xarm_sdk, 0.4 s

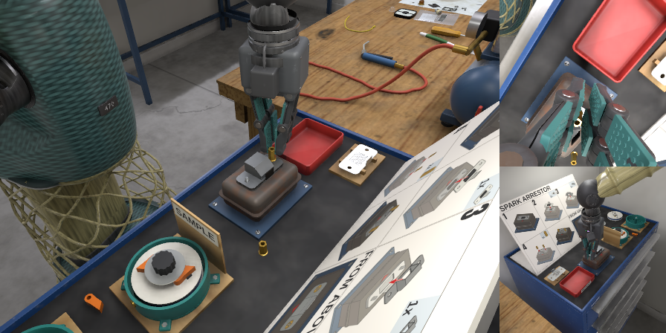R 702 -106 92, 1 0 -100, 99 12 1, 9. Camera 893 -517 438, -38 64 -67, 88 46 -5
arm.set_servo_cartesian([701.8, -105.9, 92.3, 179.2, 0.1, 96.7])
arm.set_gripper_position(70)

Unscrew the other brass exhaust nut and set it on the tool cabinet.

arm.set_servo_cartesian([714.0, -110.0, 92.6, 179.6, -0.2, 61.7])
arm.set_gripper_position(185)
